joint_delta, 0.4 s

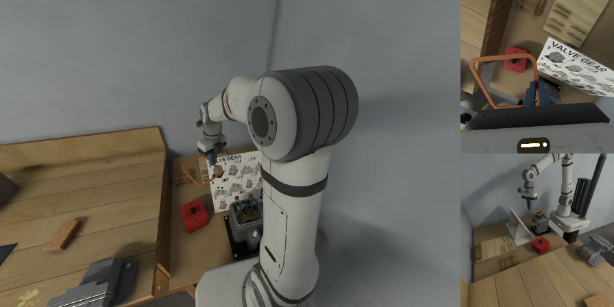R joints -12 9 109 4 60 -23, 496 103 335, 1 6 -100, 55 -84 -5, 6. Torso joints 523. Base. Camera 7 132 785, 75 -16 -64, -21 -98 0

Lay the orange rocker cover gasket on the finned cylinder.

R530438605439468196494 B500500500
